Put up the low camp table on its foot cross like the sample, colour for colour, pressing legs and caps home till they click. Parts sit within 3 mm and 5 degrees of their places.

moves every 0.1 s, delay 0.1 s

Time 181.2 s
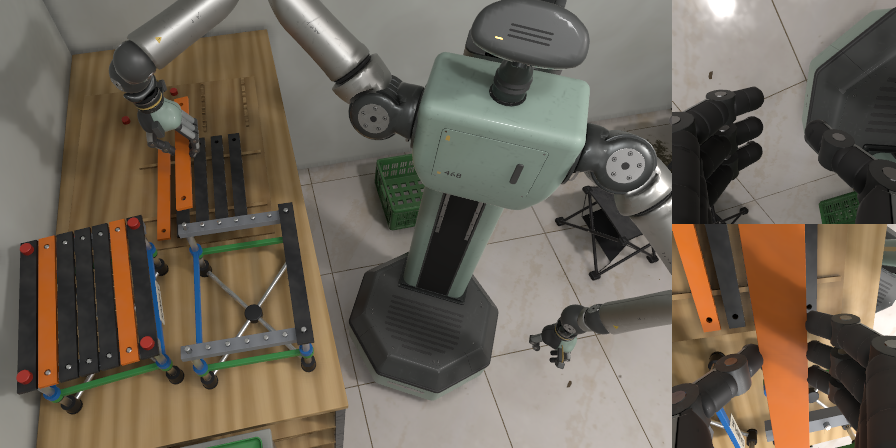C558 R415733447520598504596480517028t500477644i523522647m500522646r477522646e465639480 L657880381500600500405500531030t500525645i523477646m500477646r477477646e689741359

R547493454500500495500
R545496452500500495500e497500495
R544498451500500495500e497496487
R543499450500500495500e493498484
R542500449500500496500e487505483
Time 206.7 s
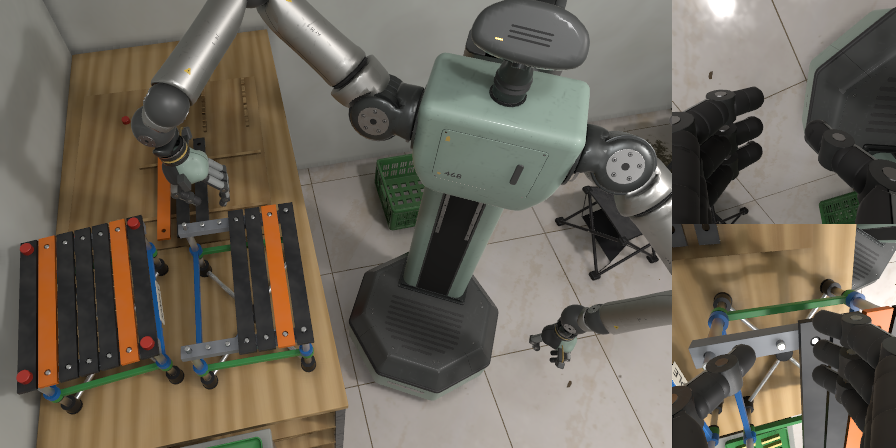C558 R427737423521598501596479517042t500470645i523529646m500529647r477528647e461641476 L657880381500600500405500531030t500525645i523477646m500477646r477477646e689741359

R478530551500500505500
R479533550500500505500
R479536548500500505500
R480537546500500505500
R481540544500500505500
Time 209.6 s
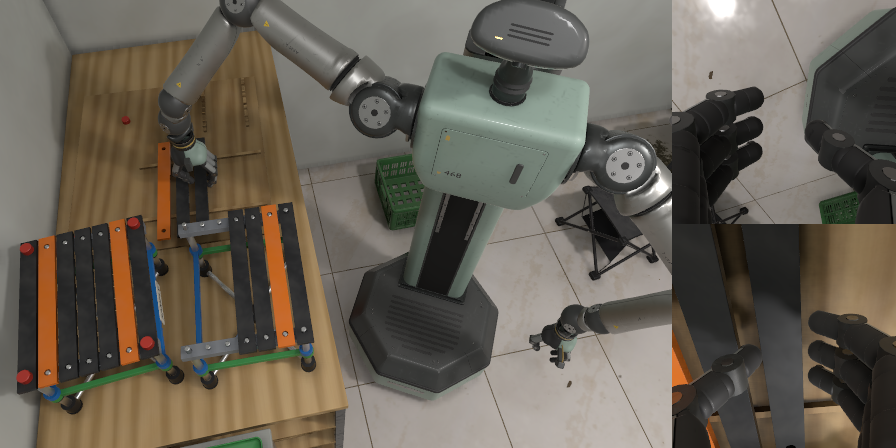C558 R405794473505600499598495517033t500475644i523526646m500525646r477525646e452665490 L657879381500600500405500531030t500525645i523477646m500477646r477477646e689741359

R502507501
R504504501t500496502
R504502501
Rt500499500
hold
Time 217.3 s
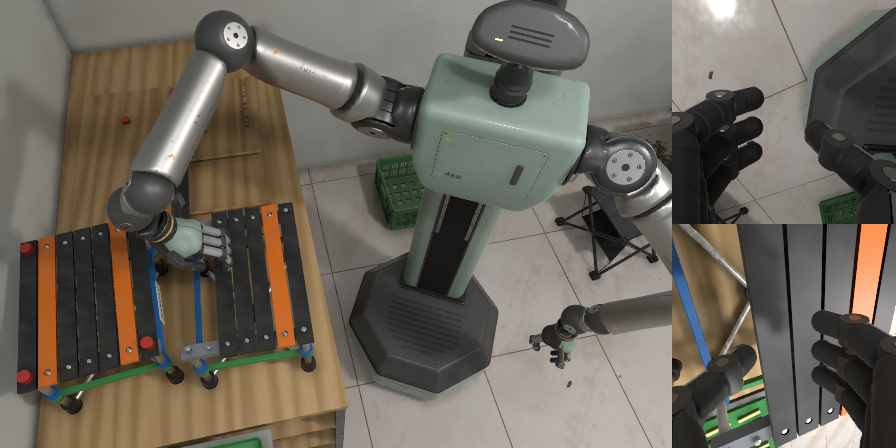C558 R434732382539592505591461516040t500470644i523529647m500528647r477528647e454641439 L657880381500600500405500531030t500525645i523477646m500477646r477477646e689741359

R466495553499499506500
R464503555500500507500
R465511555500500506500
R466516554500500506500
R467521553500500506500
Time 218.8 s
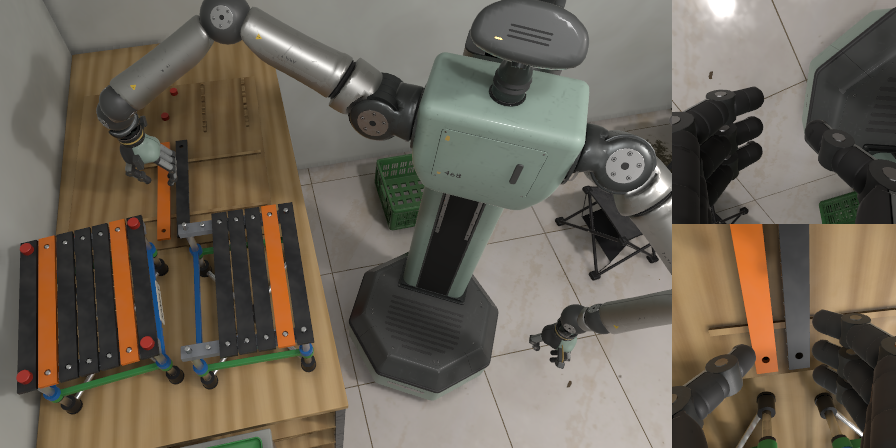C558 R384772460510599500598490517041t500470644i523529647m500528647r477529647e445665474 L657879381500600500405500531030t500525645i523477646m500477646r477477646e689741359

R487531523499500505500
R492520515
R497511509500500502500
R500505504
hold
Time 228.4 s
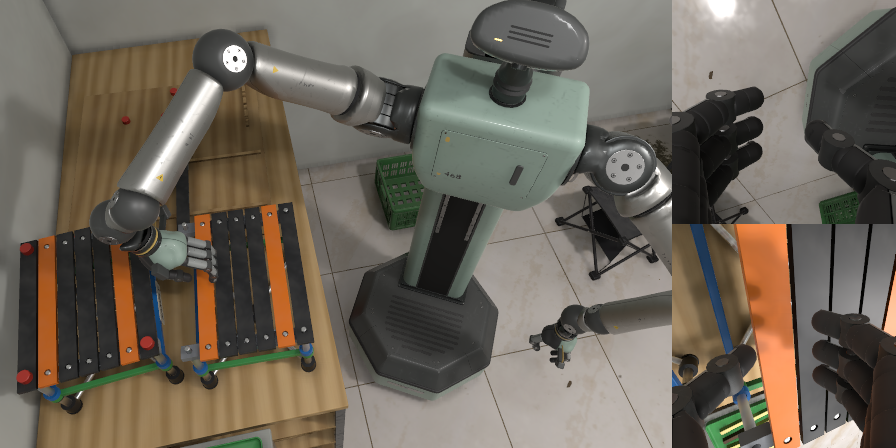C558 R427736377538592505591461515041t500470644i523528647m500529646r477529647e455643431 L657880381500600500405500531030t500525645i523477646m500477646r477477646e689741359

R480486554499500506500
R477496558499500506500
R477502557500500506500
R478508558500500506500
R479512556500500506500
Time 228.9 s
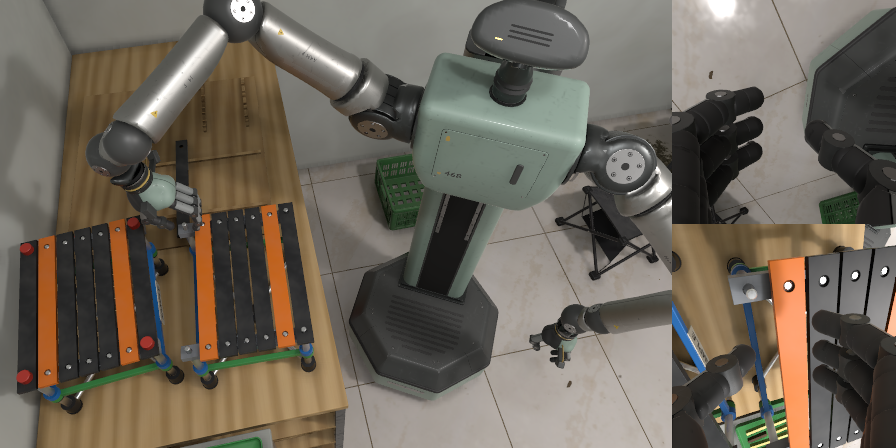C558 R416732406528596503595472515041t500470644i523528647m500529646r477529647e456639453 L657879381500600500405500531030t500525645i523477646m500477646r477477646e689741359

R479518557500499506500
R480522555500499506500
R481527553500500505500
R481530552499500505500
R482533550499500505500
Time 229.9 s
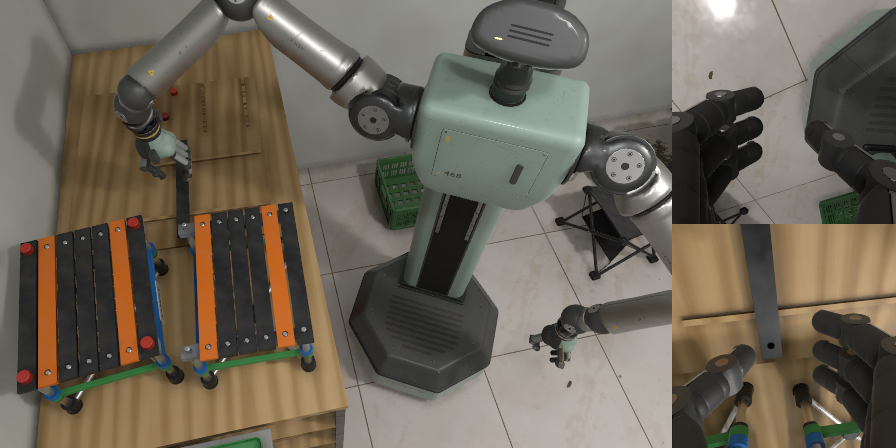C558 R396766459510599500598490517041t500470644i523528647m500529646r477529647e452655480 L657879381500600500405500531030t500525645i523477646m500477646r477477646e689741359

R491540530499500504500
R494531522500500503500
R497522514
R498513507
R500505504500500501500
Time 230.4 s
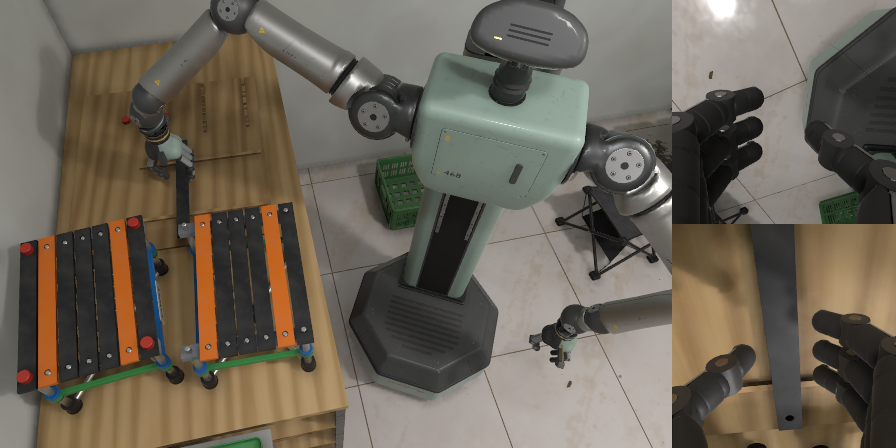C558 R391784471506600499598495517041t500470644i523528647m500529646r477529647e449665483 L657879381500600500405500531030t500525645i523477646m500477646r477477646e689741359

hold
hold
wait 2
R501499500
hold
R502499500
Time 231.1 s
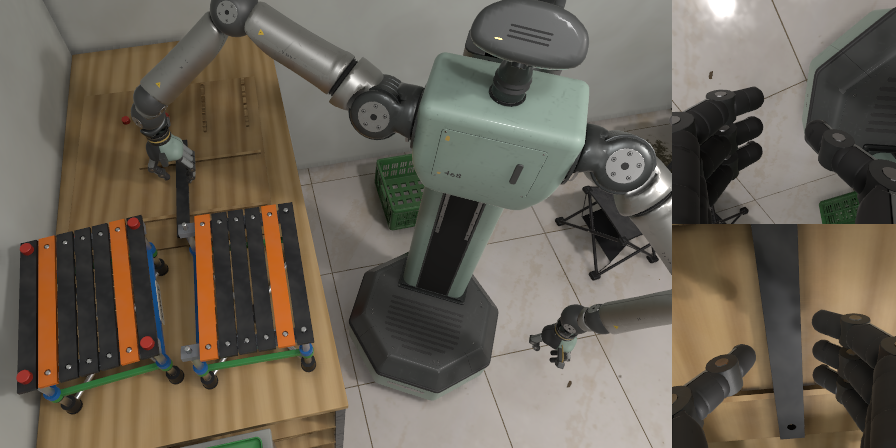C558 R391785471505600499598495517041t500470644i523528647m500529646r477529647e449664483 L657879381500600500405500531030t500525645i523477646m500477646r477477646e689741359

hold
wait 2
R501510500500500501500t500502501i500498500m500497500r500497500
R501521500t500505499i500496499r500497499
R501524501t500501500i500498500m500499500r500499500
R500518501t500503500i500498500m500499500r500498500
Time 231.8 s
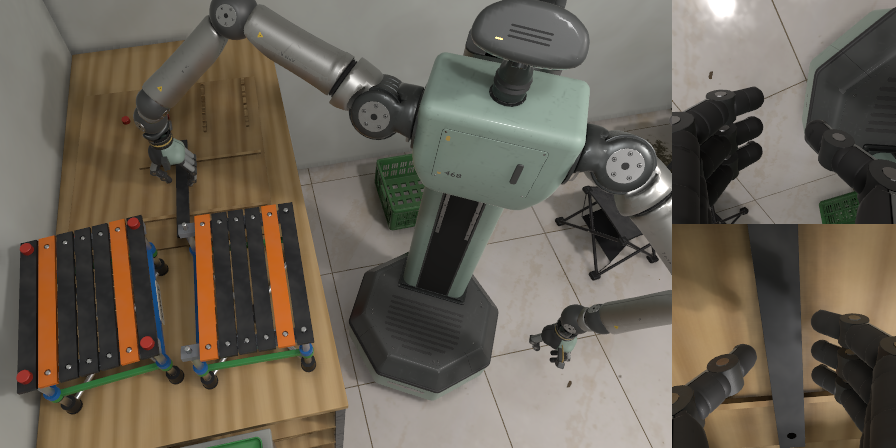C558 R391791471504600499598496517037t500472645i523526646m500527646r477527646e447669483 L657880381500600500405500531030t500525645i523477646m500477646r477477646e689741359

R501512500t500510498i500495499m500495499r500494499
R501506500t500501500i500499500m500499500r500499500
R502503501t500498500i500501500
R502502501t500496501m500502501r500502501
Rt500497501
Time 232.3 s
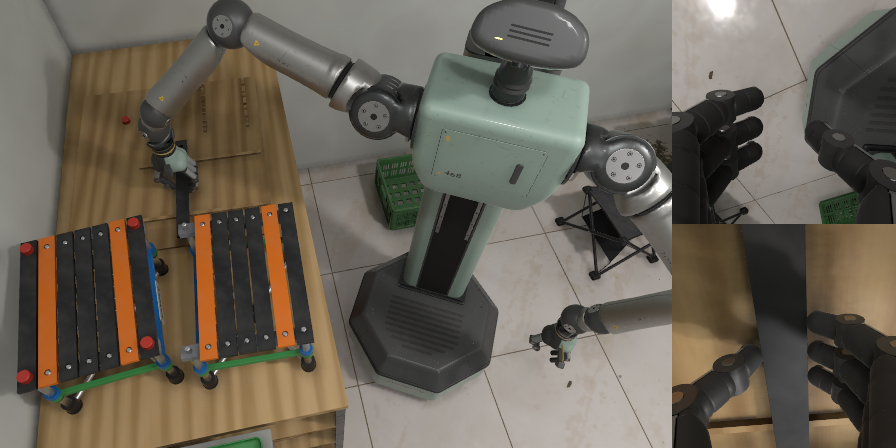C558 R392796471504600499598496517034t500474644i523525646m500525646r477525646e446672482 L657880381500600500405500531030t500525645i523477646m500477646r477477646e689741359

Rm500501500
R501499501
hold
Rt500501500
hold
Rt500504500i500497500m500497500r500496500
Rt500505500i500495500m500495500r500494500
R501500500t500505500
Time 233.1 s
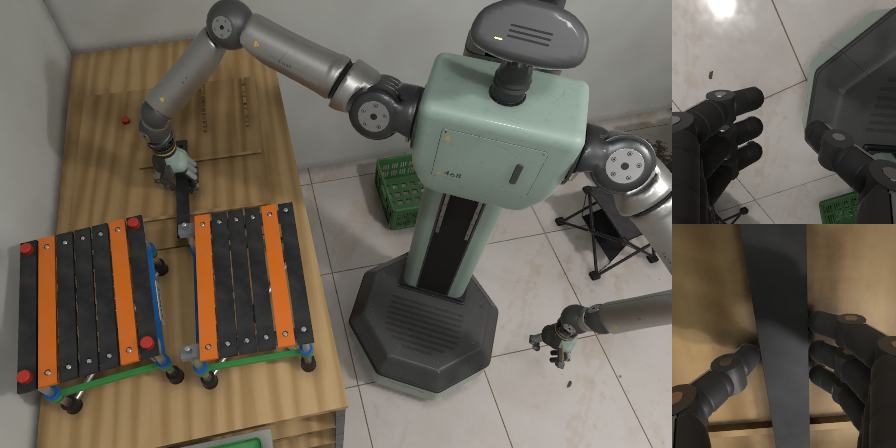C558 R391797471504600499598496517033t500474645i523524647m500524647r477524647e446672482 L657879381500600500405500531030t500525645i523477646m500477646r477477646e689741359

Rt500501500i500499500m500495500r500499500
Rt500514495i500494498m500494498r500493497
Rt500527488i500487496m500488496r500486495
Rt500532485i500484495m500485495r500483494
Rt500529486i500485495m500486495r500485495
Rt500529487m500485495r500484495
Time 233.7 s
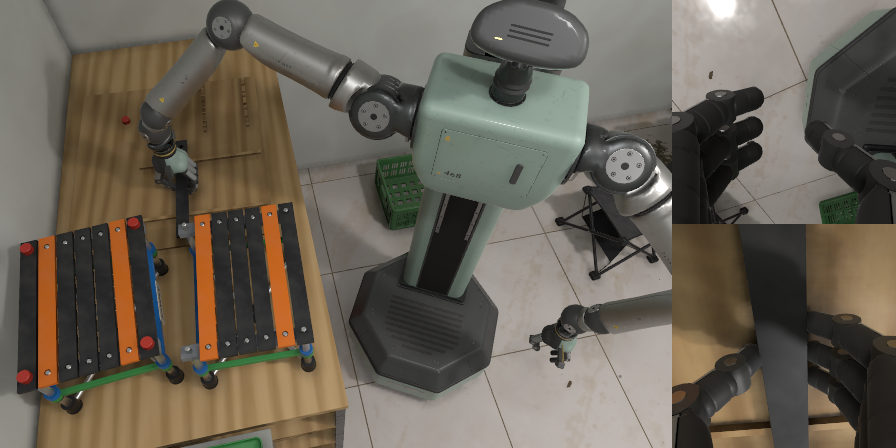C558 R391797471504600499598496517028t500477644i523522646m500522646r477522646e446672482 L657879381500600500405500531030t500525645i523477646m500477646r477477646e689741359

R502492501t500528487
R501481501i500484495
R501464501
R502448500
R502438499e517466504
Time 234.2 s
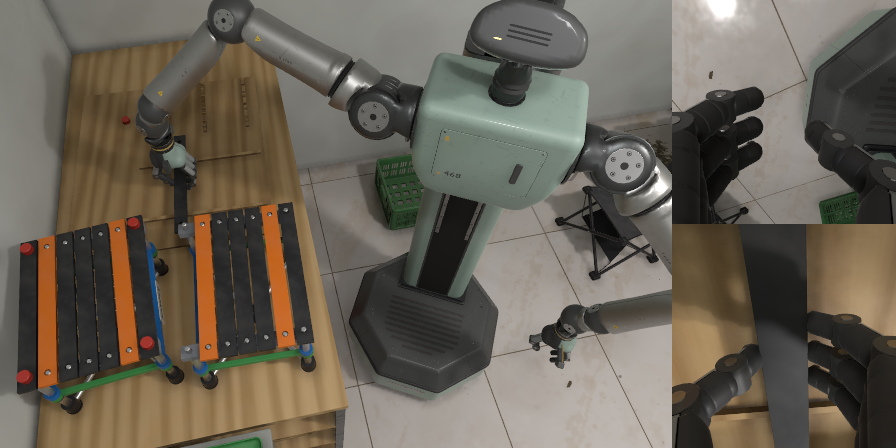C558 R391787471504600499598496517028t500477644i523522646m500522646r477522646e450662483 L656879381500600500405500531030t500525645i523477646m500477646r477477646e689741359

R502436496500500499500
R502437491500500498500
R503440485500500497500
R505442478501500497500
R507447470501500497500
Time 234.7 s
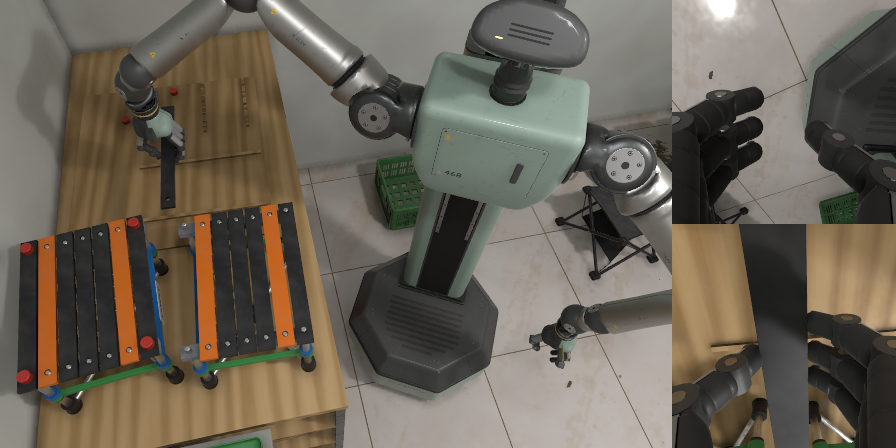C558 R392753466506600500598494517028t500477644i523522646m500522646r477522646e459645479 L657879381500600500405500531030t500525645i523477646m500477646r477477646e688740359

R509455460500500496500
R512464452500500496500
R514475445501500495500
R516485443501500495500
R517492440500500496500
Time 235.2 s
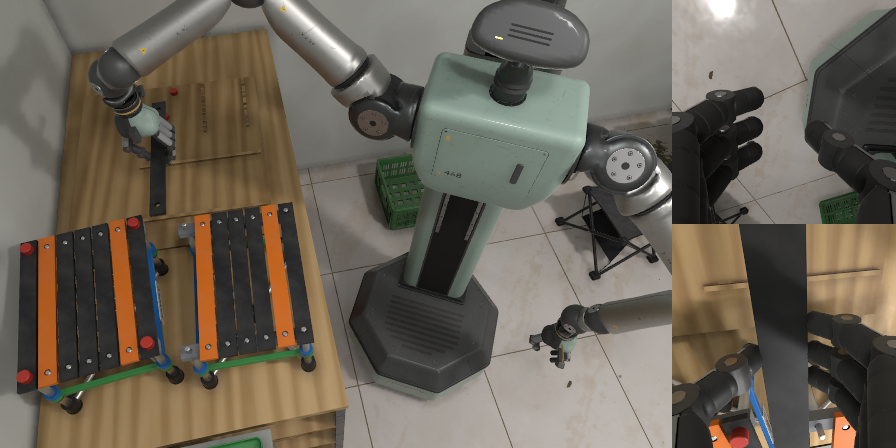C558 R398733442514599502598486517028t500477644i523522646m500522646r477522646e459637464 L657880381500600500405500531030t500525645i523477646m500477646r477477646e689740359

R518496440500500497500
R518499442500500497500
R519502442500500497500
R520504442499500497500
R521505441499500498500
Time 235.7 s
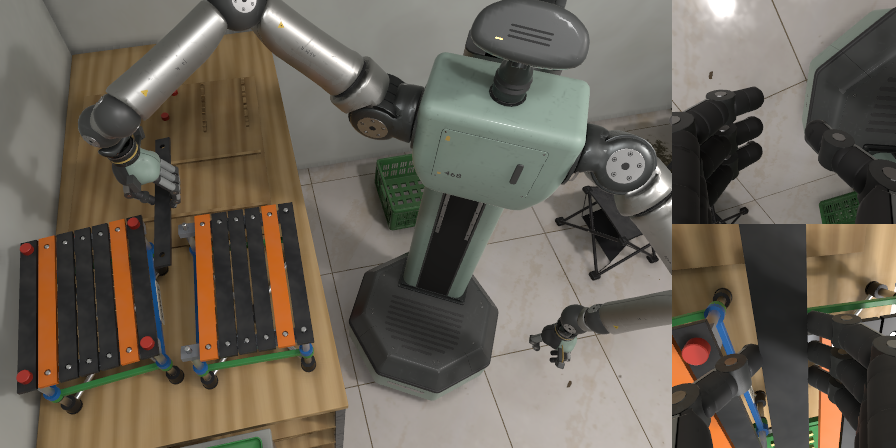C558 R407733409520598503597480516028t500477644i523522646m500522646r477522646e456639448 L657879381500600500405500531030t500525645i523477646m500477646r477477646e689740359

R521505443
R522506442499500499500
R520506449
R517505459
R513505471
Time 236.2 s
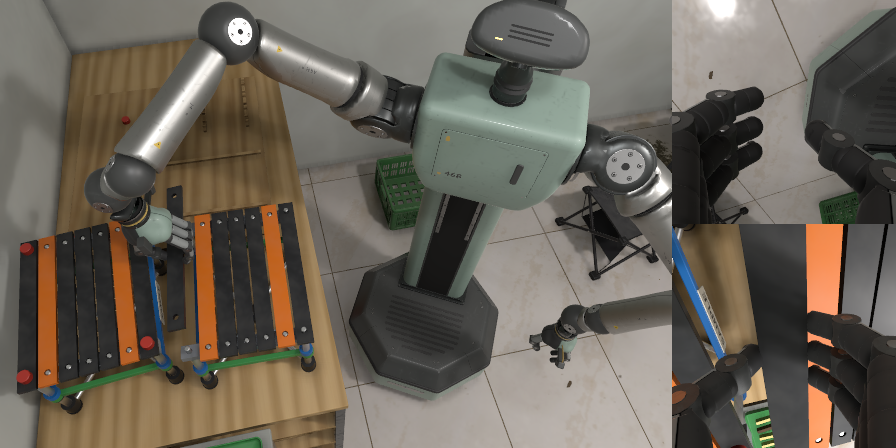C558 R418736379522598503596478516028t500477644i523522646m500522646r477522646e455642431 L657880381500600500405500531030t500525645i523477646m500477646r477477646e689740359

R508505484
R504503493
hold
hold
R500499501
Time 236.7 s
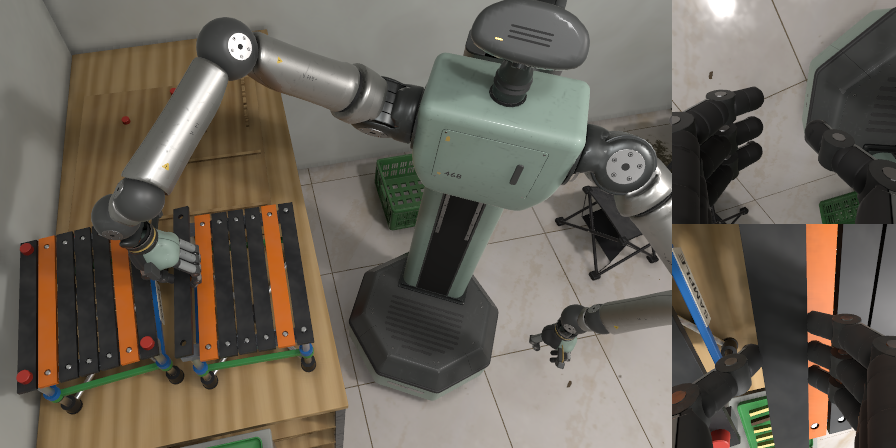C558 R421738372522598503596478516028t500477644i523522646m500522646r477522646e455644429 L657880381500600500405500531030t500525645i523477646m500477646r477477646e689740359

hold
R500502501
R500507501500500499500
R500509501
R500508501500500499500
R500506501
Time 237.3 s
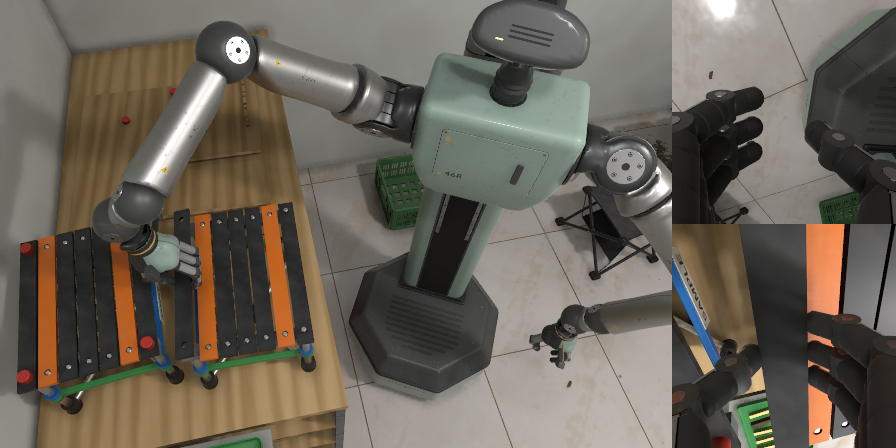C558 R420742372523597503596477516028t500477644i523522646m500522646r477522646e453646428 L657880381500600500405500531030t500525645i523477646m500477646r477477646e689740359

R501505501
R501504501
R501504501
R501504501
R501504501
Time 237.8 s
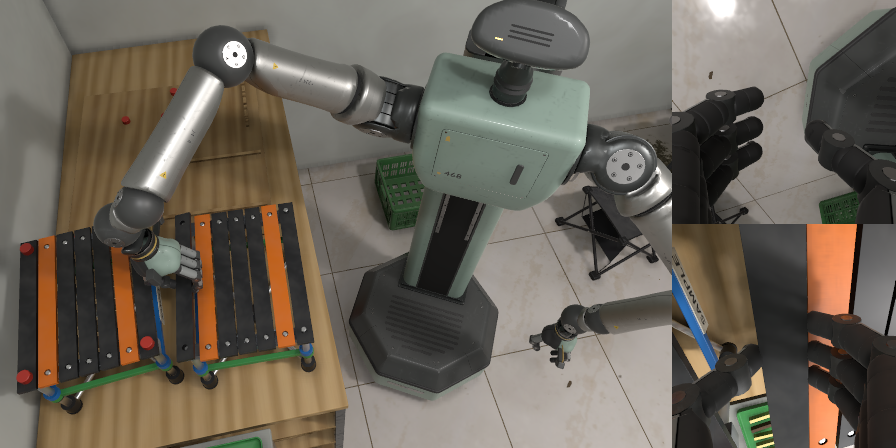C558 R420745372523597503596477516028t500477644i523522646m500522646r477522646e452647428 L657880381500600500405500531030t500525645i523477646m500477646r477477646e689740359

R500503501t500527489
hold
R500499501
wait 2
Rt500514496i500492498m500492498r500492498
R500498501t500499500i500499500m500499500r500499500
Ri500501500m500501500r500501500
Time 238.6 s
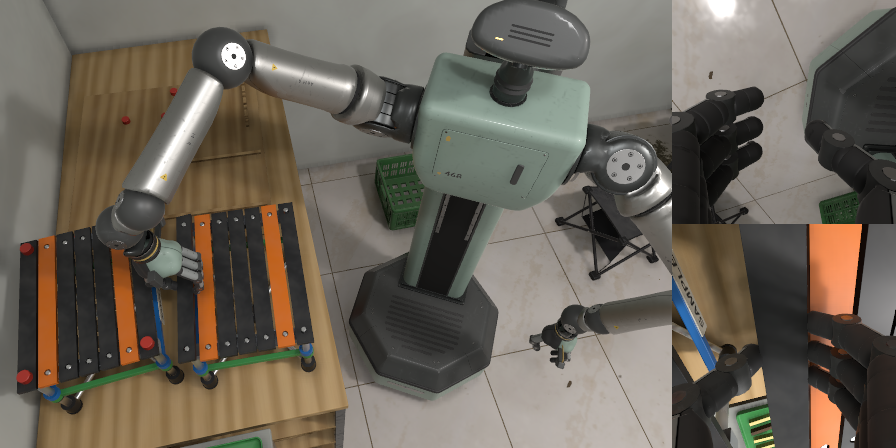C558 R421746372523597503596477516029t500476644i523523646m500523646r477523647e452648428 L657880381500600500405500531030t500525645i523477646m500477646r477477646e689740359

hold
Rt500500499i500501500m500501500r500501500
Rt500499500
Rt500496500i500504500m500504500r500504500
R501498501t500495500i500505499m500505499r500505499
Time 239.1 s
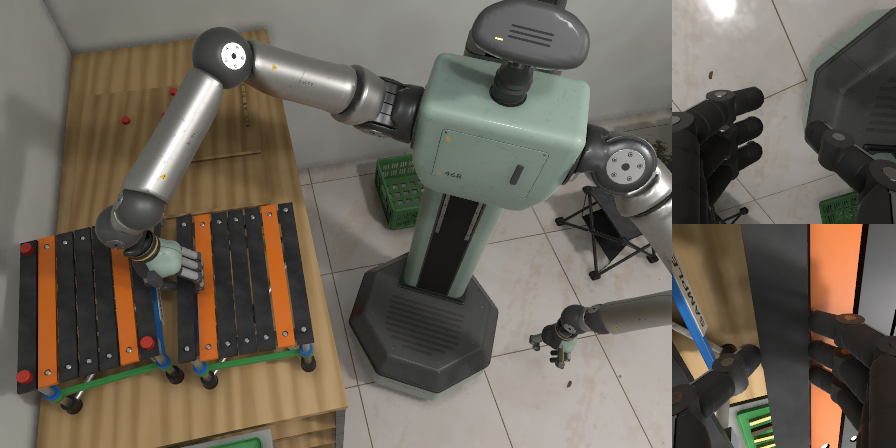C558 R420746372523597503596477516034t500474644i523526647m500525647r477525647e452648428 L657880381500600500405500531030t500525645i523477646m500477646r477477646e689740359

R501492501
R501485501i500502500m500502500r500502500
R501478501
R501477502
R501481501
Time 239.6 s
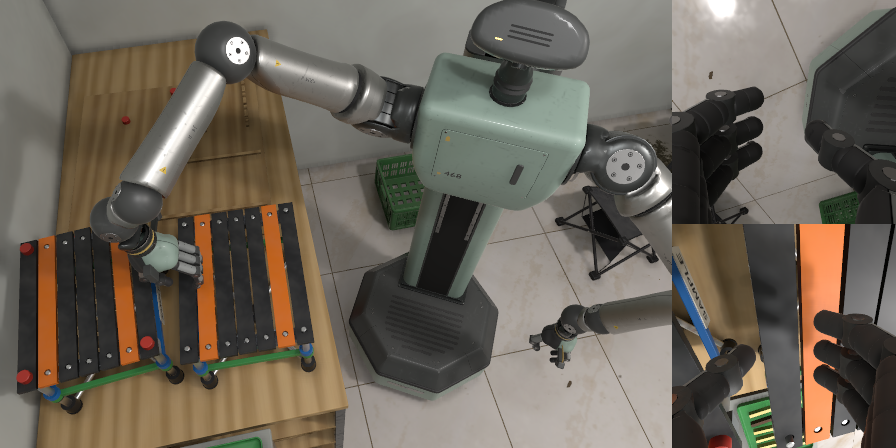C558 R420738372523597502596477516042t500470644i523530646m500529647r477529647e455644428 L657880381500600500405500531030t500525645i523477646m500477646r477477646e689740359

R501489501
R501495501
R500498501
hold
hold
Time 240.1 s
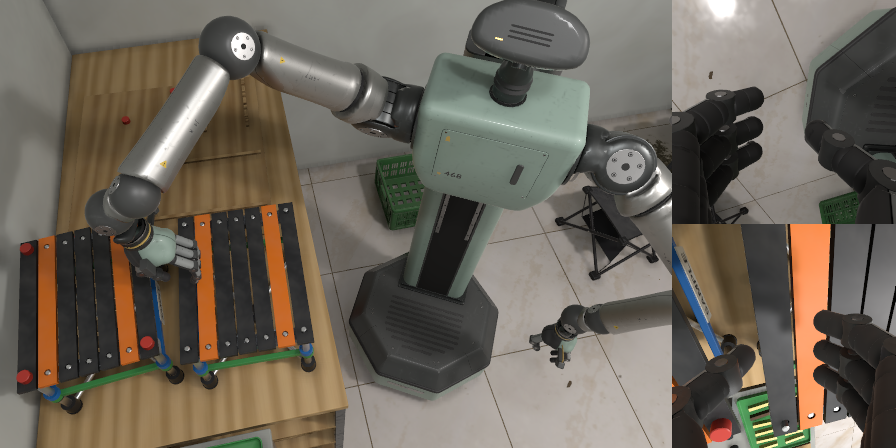C558 R420735372523597503596477516042t500470644i523529647m500529647r477529647e456642427 L657880381500600500405500531030t500525645i523477646m500477646r477477646e689740359

R501499501
hold
hold
R501499502
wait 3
Rt500497502i500503501m500502501r500504501
Rt500487504i500517502m500513503r500517502
Rt500475504i500542500m500529503r500542500
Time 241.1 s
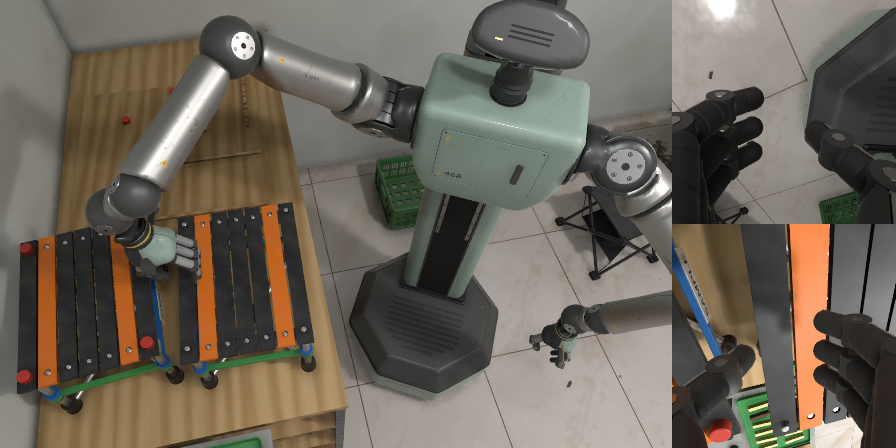C558 R420735372523597503596477516045t500468645i523531647m500530647r477531647e456642428 L657880381500600500405500531030t500525645i523477646m500477646r477477646e689740359

Rt500464501i500557491m500538500r500557491
Rt500467498i500550485m500533497r500550485
Ri500536482r500530486
Rt500485496r500514491
Ri500511492r500512491
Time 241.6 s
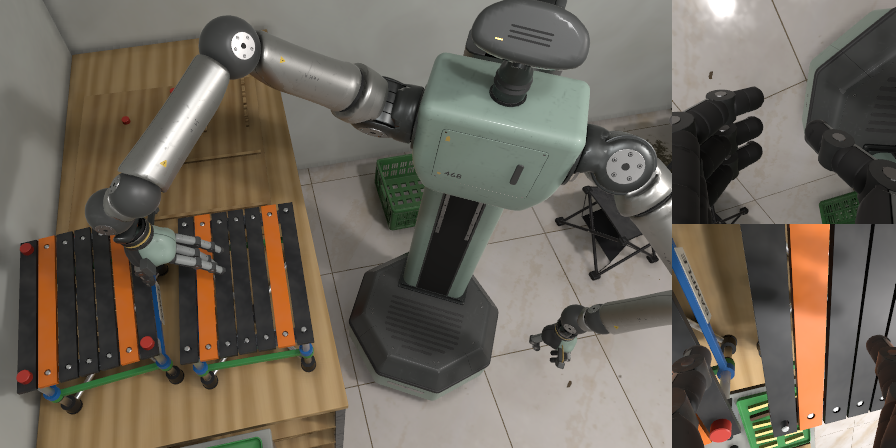C558 R420735372523597503596477516124t500430647i523596635m500572647r477593637e456642428 L657880381500600500405500531030t500525645i523477646m500477646r477477646e689740359

Rt500495498
R499498507t500502499m500497500
R497495518t500507500m500494500
R494495535t500510500m500491500
R490497552t500511500m500490500
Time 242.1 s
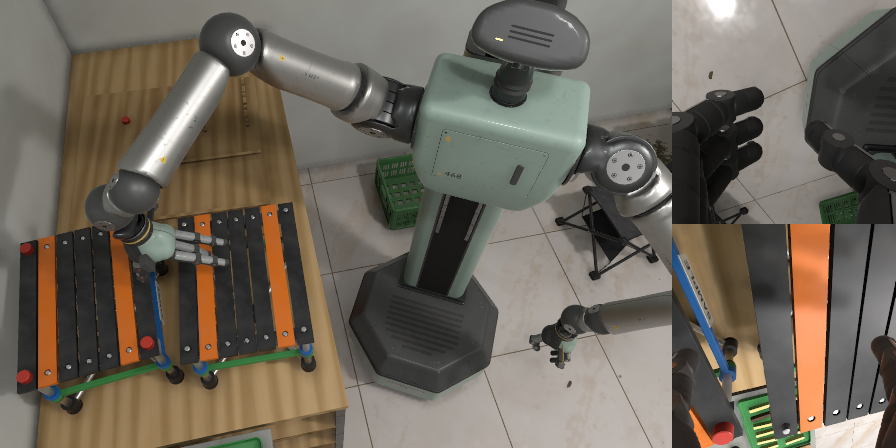C558 R419734377523597503596477517121t500430645i523602630m500569647r477602630e456641434 L657880381500600500405500531030t500525645i523477646m500477646r477477646e689740359

R487501561499498501500t500509499m500490499
R486505562498493501500t500508499m500490499
R487509562498489501500t500506499m500490499
R486511560498487502500t500506500m500490500
R486514559498485503500t500506500m500489500
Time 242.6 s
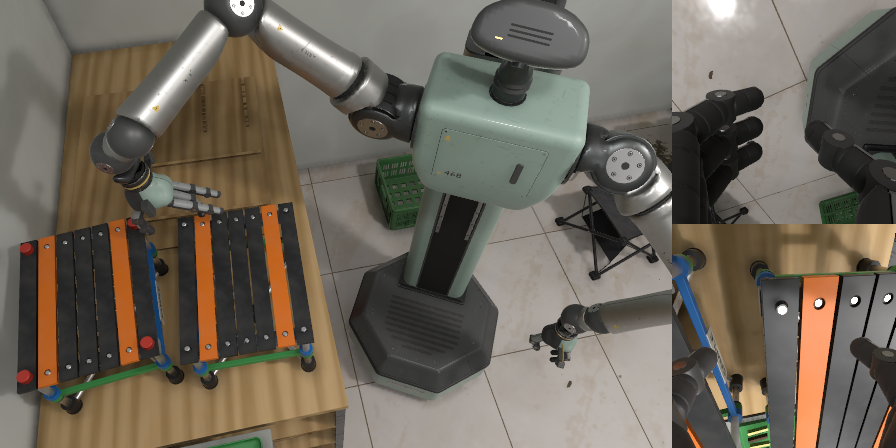C558 R412737409521598501594479528094t500442645i523602630m500553646r477602629e456639456 L657879381500600499405500531030t500525645i523477646m500477646r477477646e689740359

R485516561498484503500t500507500m500488500
R486518559497484503500t500508500m500488500
R486519558497484503500t500509500m500488500
R485521557498484503500t500509500m500489500
R484523558498484503500t500509500m500495500
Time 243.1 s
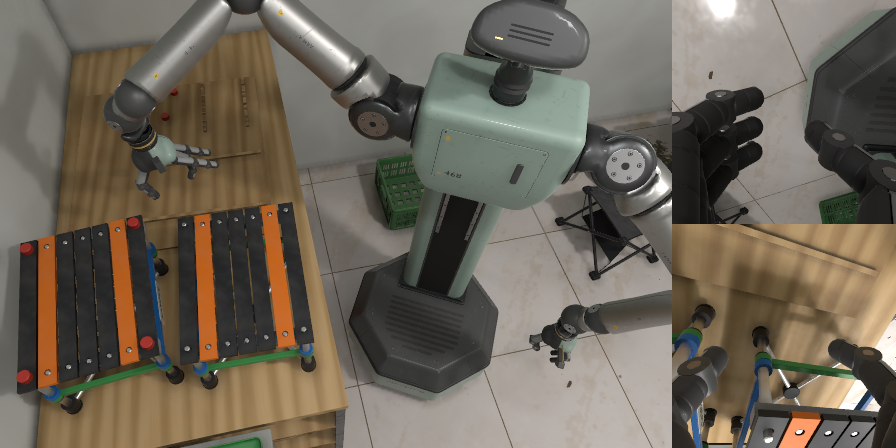C558 R404747440516599501582487556068t500451645i523602630m500537646r477602629e458640470 L657879381500600500405500531030t500525645i523477646m500477646r477477646e689740359

R485525557498484503500t500509500m500496500
R485526557498483503500t500509500
R485526556498483504500t500510500m500498500
R485528555498483504500t500504500m500493499
R485530555499483504500t500515497i500498502m500475493r500498502
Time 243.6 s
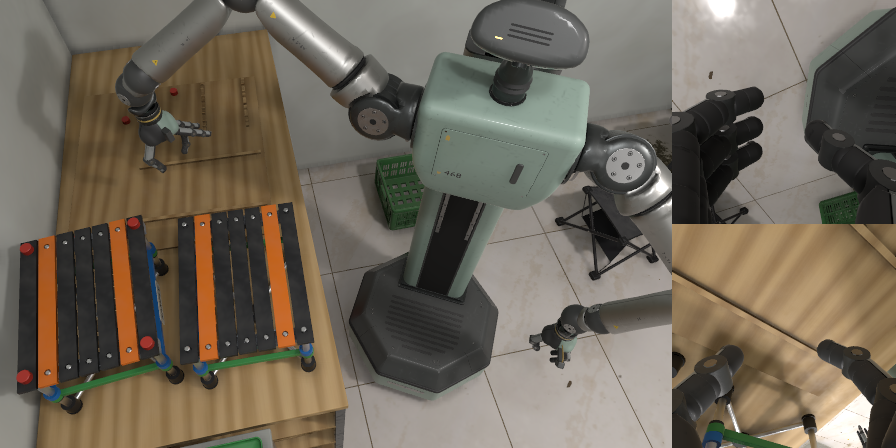C558 R395762471510600500561494579051t500463645i523602630m500532646r477602629e456648477 L657879381500600500405500531030t500525645i523477646m500477646r477477646e689740359

R485530552499483503500t500502500i500501499m500500501r500500499
R487528547499484503500t500502500i500501499m500506501
R489524539499486503500
R493517528500490503500r500504496
R496510517500494502500r500504496
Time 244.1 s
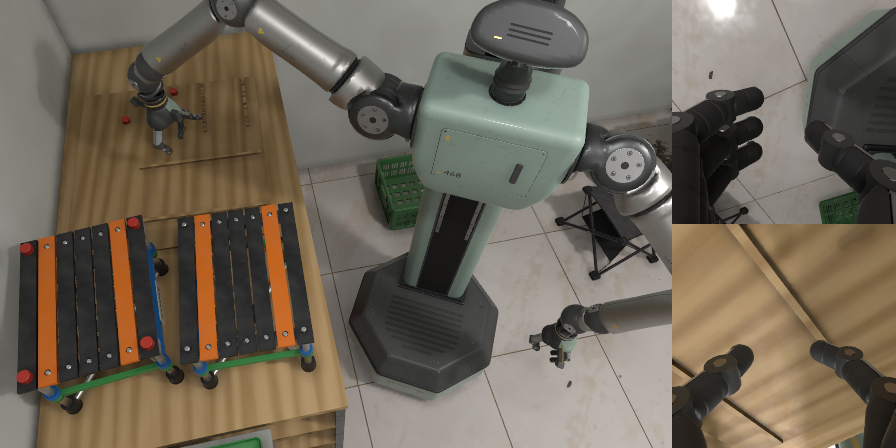C558 R388778495505600499536499593044t500468645i523601630m500529646r477599633e450660482 L657879381500600499405500531030t500525645i523477646m500477646r477477646e689740359

R499505509500496502500i500502498r500504496
hold
R501499501
hold
Rr500504496
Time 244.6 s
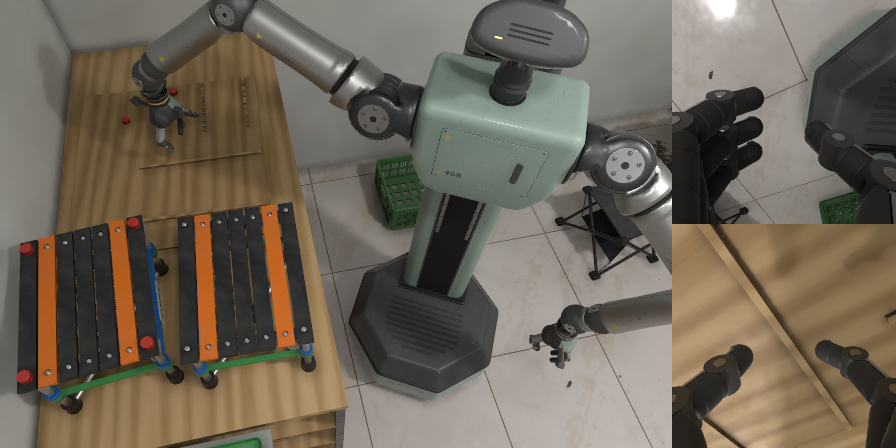C558 R387780498503600499531500595045t500468645i523601631m500531646r477598633e450661482 L657879381500600500405500531030t500525645i523477646m500477646r477477646e689740359

B498497498
B493487493
Rr500504496 B486474486
B479462479
B474454474
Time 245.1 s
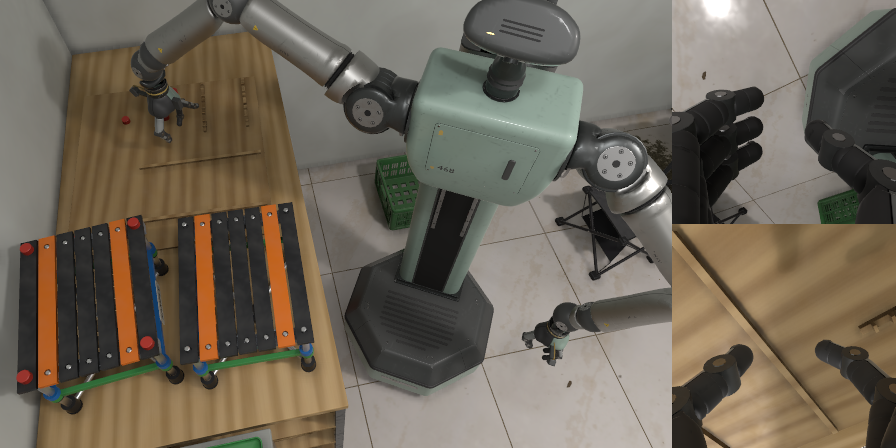C558 R382779513502600500535500594045t500468645i523601631m500531646r477598633e444661496 L647880386500600500406500535030t500525645i523477646m500477646r477477646e678740363

Rr500504496 B471450472
B472451472
B475457475
Rr500506494 B480465480
B488479488
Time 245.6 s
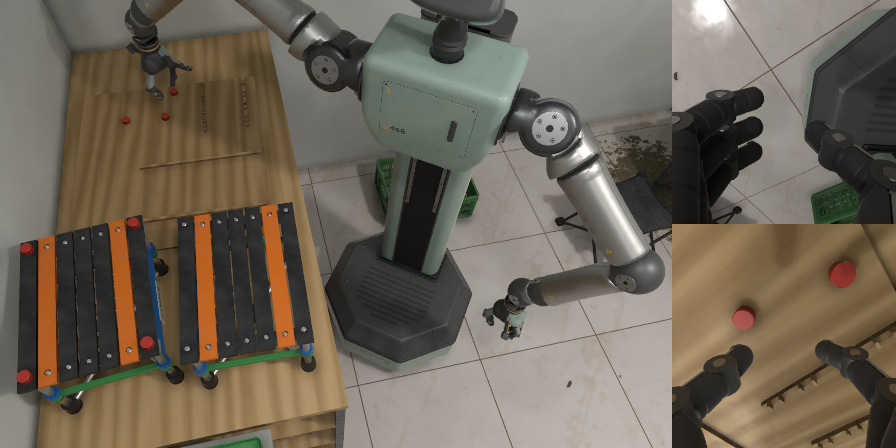C558 R370781555503600498543500590045t500468645i523601631m500531646r477598633e432661530 L622879402500600499410501544030t500525645i523477646m500477646r477477646e651741376

B495491494
Rr500504496
hold
hold
hold
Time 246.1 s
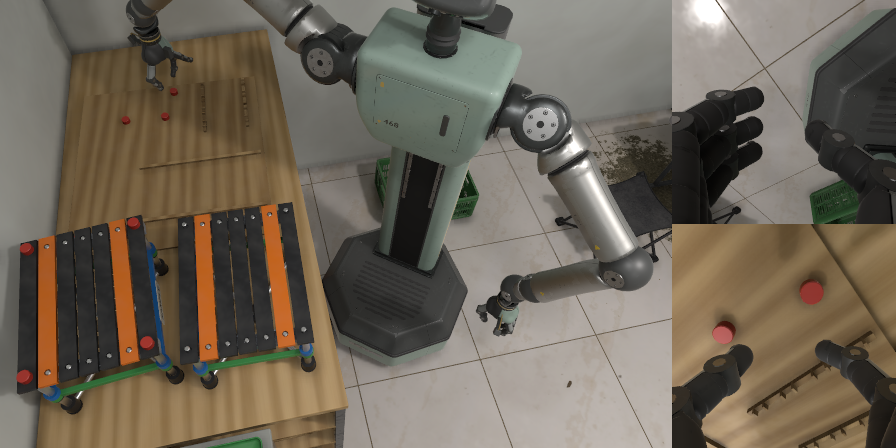C558 R371779558503600499544500590045t500468645i523601631m500531646r477599633e431661533 L621880403500600500410500545030t500525645i523477646m500477646r477477646e649740377

hold
Rr500504496
hold
hold
hold
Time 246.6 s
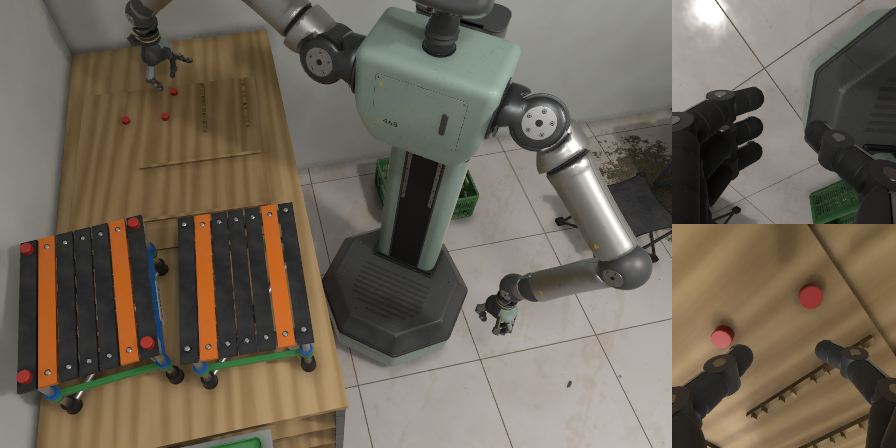C558 R370780558503600499544500590045t500468645i523601631m500531646r477598633e431661533 L620879403500600499410500545030t500525645i523477646m500477646r477477646e649740377

R500504507500498500500r500504496
R499508514500495501500
R499511518500493501500
R500512518500492502500
R501509514499494501500r500504496
